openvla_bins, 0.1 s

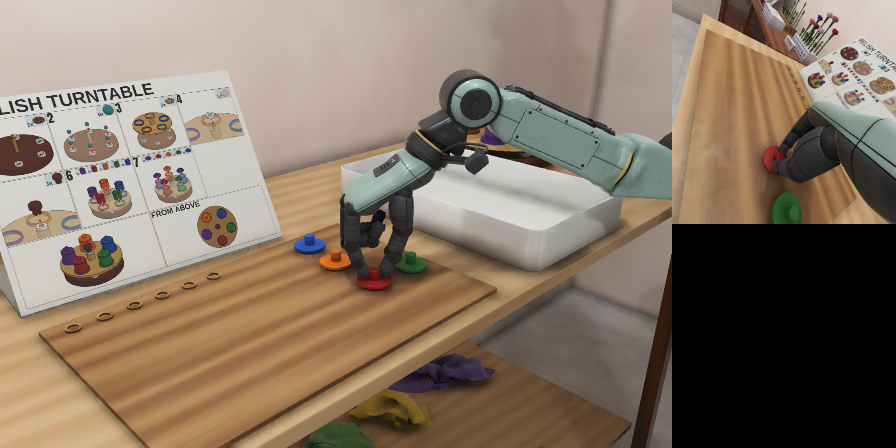R 56 58 921, 0 92 38, -100 3 -6, 2, tips 20 42 149, 21 73 150, 8 52 90, -13 48 80. Base. Camera 1245, -1 -92 -38

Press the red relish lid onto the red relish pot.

128 128 128 128 128 128 0 128 129 128 128 126 128 128 128 126 128 128 126 128 128 128
